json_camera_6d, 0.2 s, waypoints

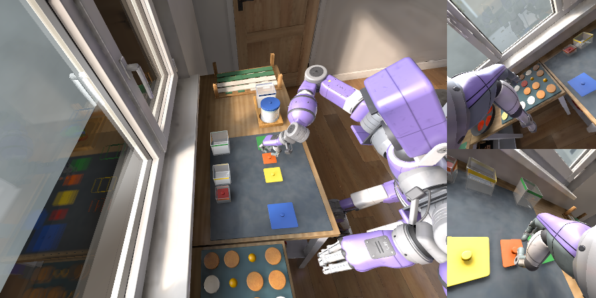R 228 24 1066, 10 61 79, -84 -36 39, 8, tips 17 31 106, 18 63 108, 6 43 74, -10 40 66. L 290 247 498, 14 62 77, 99 -12 -8, 96, tips 15 12 123, 21 -106 124, 4 -106 125, -13 -107 122. Base. Camera 915, -13 -62 -77
{"right": {"position": [0.228, 0.024, 1.066], "rotation": [-0.526, 0.705, -0.476, -0.844, -0.364, 0.394], "gripper": 0.008, "thumb": [0.017, 0.031, 0.106], "index": [0.018, 0.063, 0.108], "middle": [0.006, 0.043, 0.074], "ring": [-0.010, 0.040, 0.066]}, "left": {"position": [0.290, 0.247, 0.498], "rotation": [-0.047, -0.776, 0.629, 0.990, -0.121, -0.076], "gripper": 0.096, "thumb": [0.015, 0.012, 0.123], "index": [0.021, -0.106, 0.124], "middle": [0.004, -0.106, 0.125], "ring": [-0.013, -0.107, 0.122]}, "base": [0.000, 0.000, 0.000]}

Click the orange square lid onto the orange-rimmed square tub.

{"right": {"position": [0.228, 0.025, 1.068], "rotation": [-0.526, 0.706, -0.475, -0.844, -0.363, 0.395], "gripper": 0.008, "thumb": [0.017, 0.030, 0.106], "index": [0.017, 0.064, 0.108], "middle": [0.007, 0.044, 0.074], "ring": [-0.010, 0.040, 0.066]}, "left": {"position": [0.290, 0.246, 0.498], "rotation": [-0.047, -0.776, 0.629, 0.990, -0.121, -0.076], "gripper": 0.096, "thumb": [0.015, 0.012, 0.123], "index": [0.021, -0.106, 0.124], "middle": [0.004, -0.106, 0.125], "ring": [-0.013, -0.107, 0.122]}, "base": [0.000, 0.000, 0.000]}
